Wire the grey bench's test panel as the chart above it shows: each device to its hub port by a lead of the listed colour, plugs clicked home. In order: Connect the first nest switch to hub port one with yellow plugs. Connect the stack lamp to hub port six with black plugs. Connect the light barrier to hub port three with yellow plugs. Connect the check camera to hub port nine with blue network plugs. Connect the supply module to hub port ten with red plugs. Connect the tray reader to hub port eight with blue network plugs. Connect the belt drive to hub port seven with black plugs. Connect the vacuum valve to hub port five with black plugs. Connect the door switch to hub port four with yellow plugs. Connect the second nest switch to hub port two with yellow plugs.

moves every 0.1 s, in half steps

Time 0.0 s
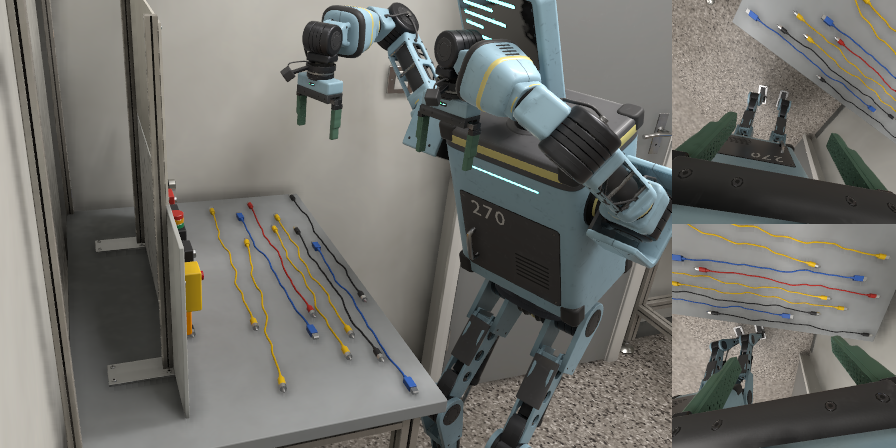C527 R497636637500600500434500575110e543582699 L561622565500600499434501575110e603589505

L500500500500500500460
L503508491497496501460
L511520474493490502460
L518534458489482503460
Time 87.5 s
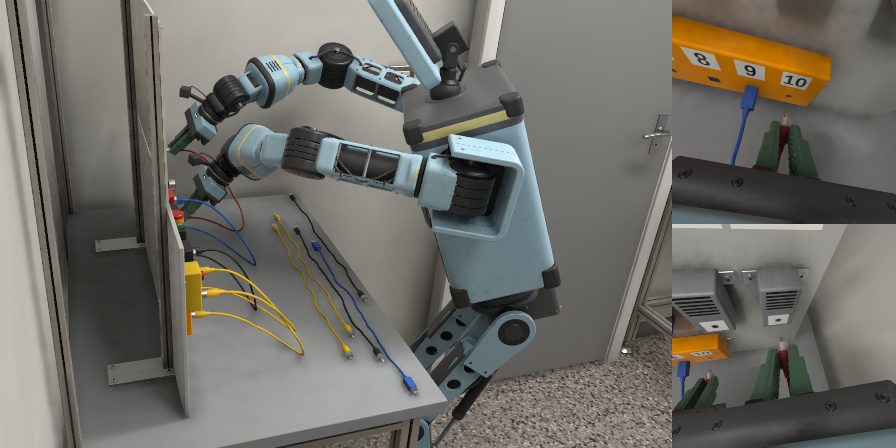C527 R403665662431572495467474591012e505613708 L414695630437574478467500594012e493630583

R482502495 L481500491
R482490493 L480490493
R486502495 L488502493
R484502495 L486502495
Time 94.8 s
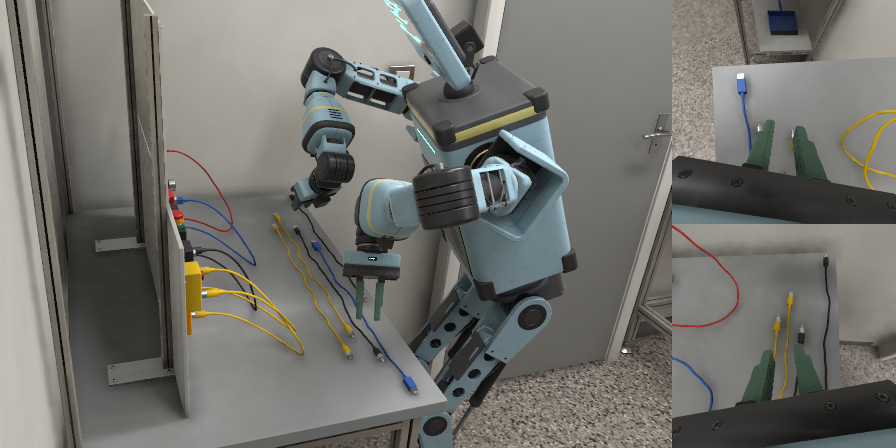C527 R491692645464574557582496557024e499610681 L531695525500577436400499499024e552613499

R553542481494530501500 L566530410498474498500e622584427
R543536482496526501500 L559524426498476500500e617578446
R538538485496522499500 L557524440500478500500e606560465
R530532490496518501500 L549520455500482500500e583544482
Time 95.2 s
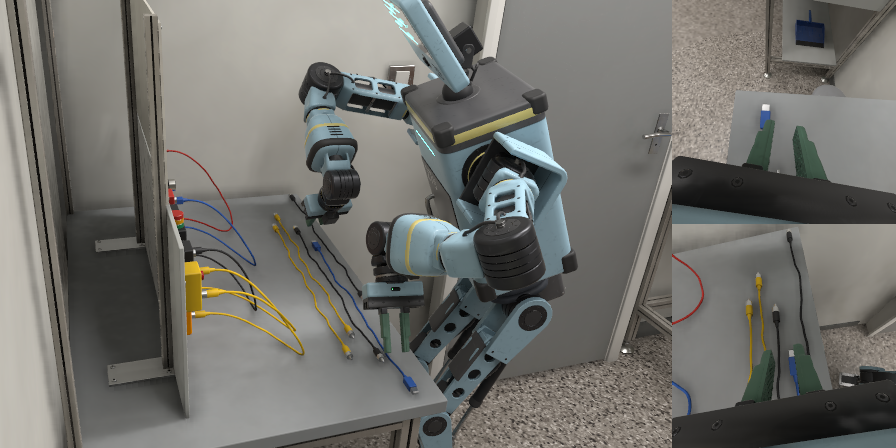C527 R500700641475576560592499540024e498618674 L544700509512577438402500481024e578630486

R521526493498514502500 L541518470498486500500e562534489
R511526495498510500500 L533516485498492500500
R507524497498506500500 L523514497500494500500
R502512500 L512508502
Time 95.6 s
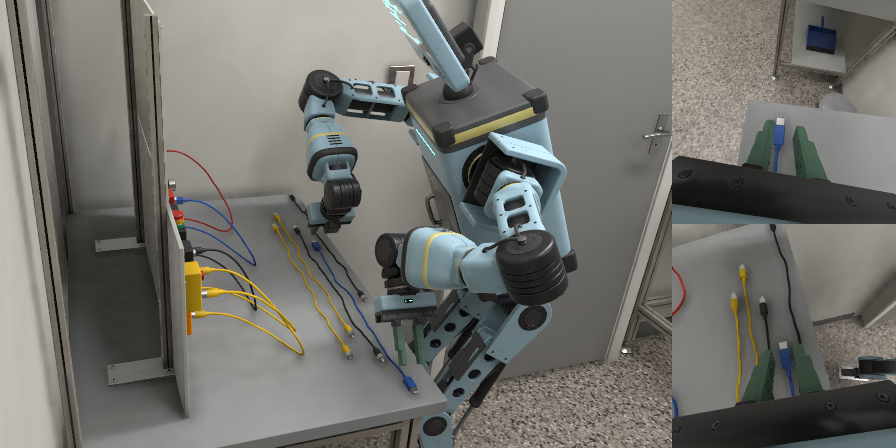C527 R503705640478577561594500534024e498622672 L550703506516577438403500475024e588635485

hold
R500500500
hold
R500504500 L498502500
R496518501 L498516500498494500500
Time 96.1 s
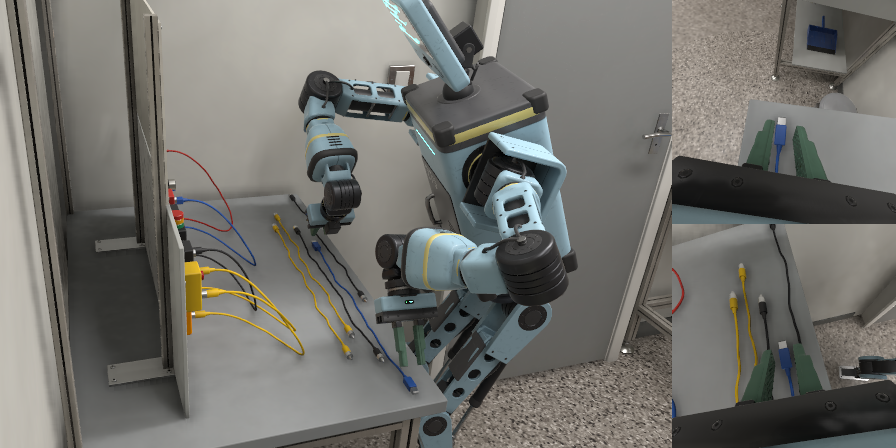C527 R503706640478577560594500534024e498623672 L550704506517577438403500474024e588635485

R492532503 L498532498498488500500e477512503
R494542501 L498542498500490500500
R496542501500498500500 L500542500500494500500
R498534500 L500534500
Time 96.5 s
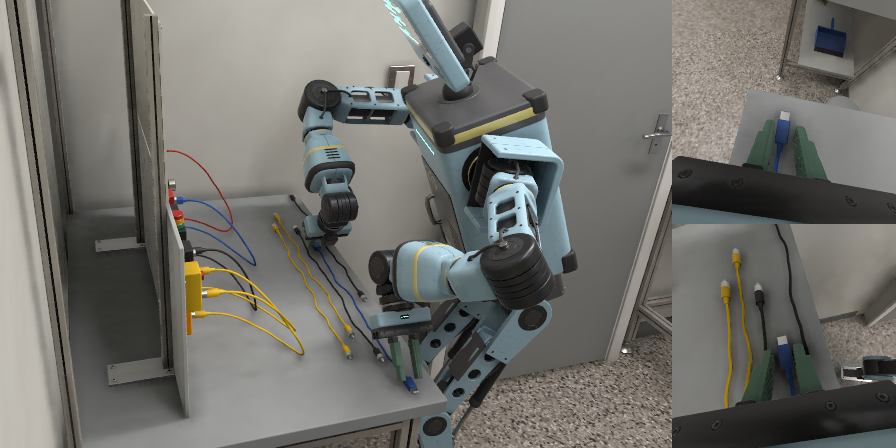C527 R501714641478577561594500534024e497628670 L550713506521576438405500468024e582637485

R498522500 L500522500500498500500
R500512500 L500512502
hold
L500502500
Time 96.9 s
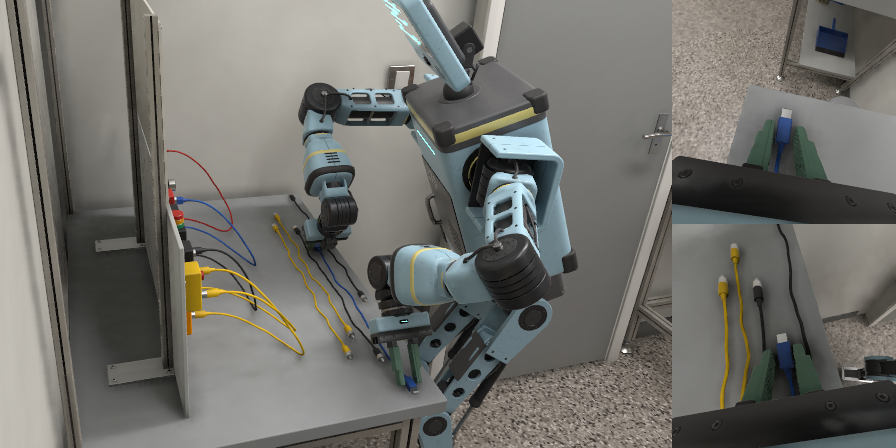C527 R501716641478576561594500535024e497630670 L550715506521576438405500467024e580638486

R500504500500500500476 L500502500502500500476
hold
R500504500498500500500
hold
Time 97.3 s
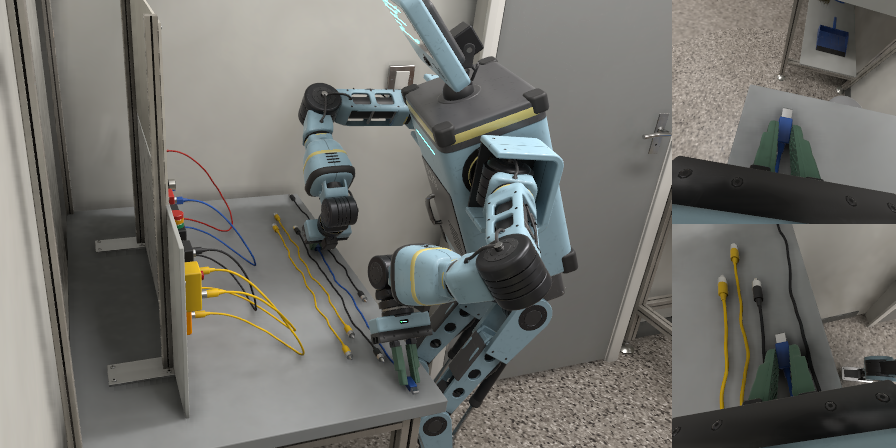C527 R501716641478576561594500535015e497630670 L550715506521576439406500467015e581638486

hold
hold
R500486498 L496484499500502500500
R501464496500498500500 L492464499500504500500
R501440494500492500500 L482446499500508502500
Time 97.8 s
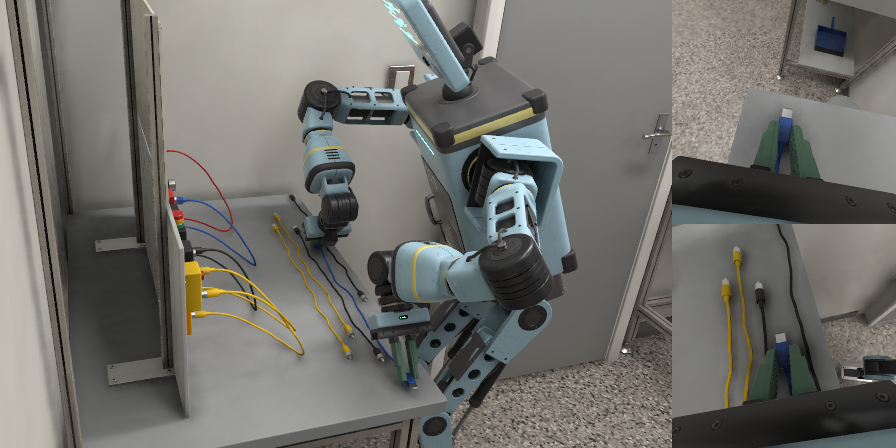C527 R501712640477577560594500535015e497628670 L549711506520576439405500469014e583637485

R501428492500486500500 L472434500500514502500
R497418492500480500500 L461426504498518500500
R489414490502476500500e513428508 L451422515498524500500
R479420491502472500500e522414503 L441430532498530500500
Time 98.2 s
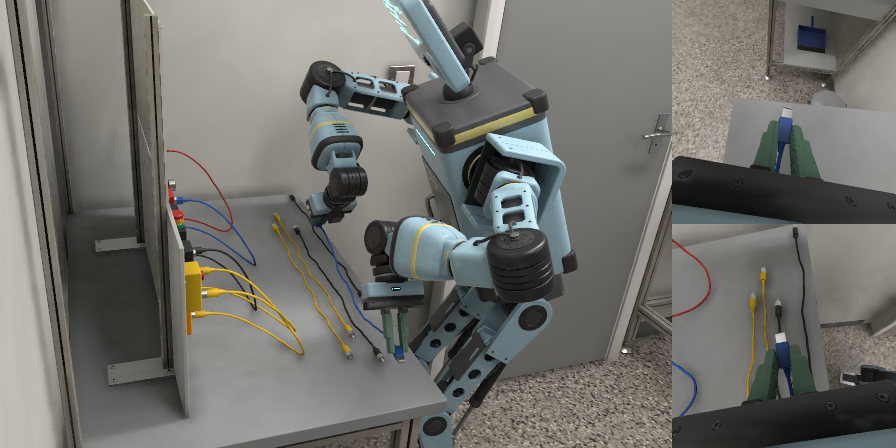C527 R500695638469577556588500548015e499614672 L541695508511576436402499482014e582634485

R471430494502468500500e523424511 L437440547498532500500
R460444498500468500500e512450526 L436454567500532500500
R451458501500468500500e507466535 L435466588500532500500e393448539
R443466504500468502500 L433478601500532500500e376430561
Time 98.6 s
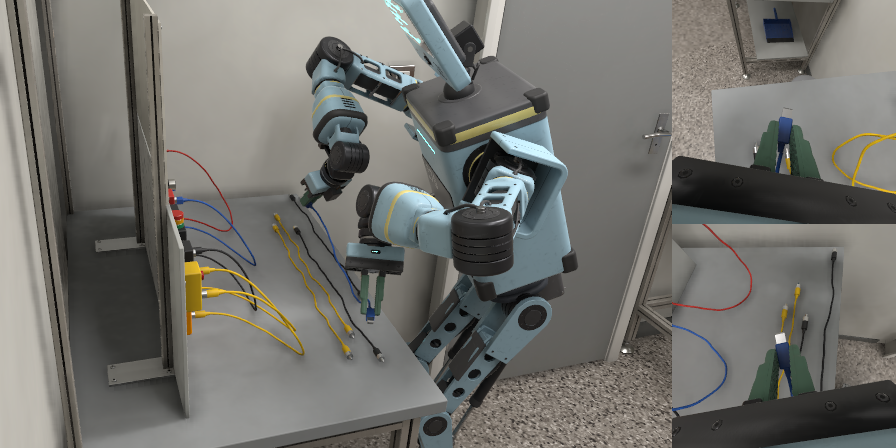C527 R493683637457576549575500566015e502601678 L529685519497576435400499504014e563625491

R437470505500468502500 L434484606500532500500e377422581
R435470505500468500500 L434484608500532500500e392434591
R435472503500466500500e498494552 L432486607500532500500e404454589
R435474503500466502500e496502556 L428490607500534498500e420458595
